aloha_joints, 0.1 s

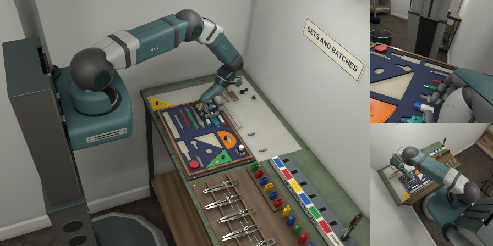R joints -19 82 59 79 -140, 506 122 860, -1 -41 -91, -98 20 -8, 8, tips 17 30 106, 18 62 107, 6 43 72. Torso joints 808. Base. Camera -33 -840 1893, 29 66 -70, 93 -38 3
[-0.340, 1.428, 1.022, 1.373, -2.442, 0.08, 0.017, 0.030, 0.106, 0.018, 0.062, 0.107, 0.006, 0.043, 0.072, 0.808, 0.000, 0.000, 0.000]

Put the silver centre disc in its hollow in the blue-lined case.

[-0.340, 1.403, 1.012, 1.260, -2.177, 0.01, 0.018, 0.033, 0.105, 0.018, 0.060, 0.106, 0.006, 0.043, 0.071, 0.807, 0.000, 0.000, 0.000]
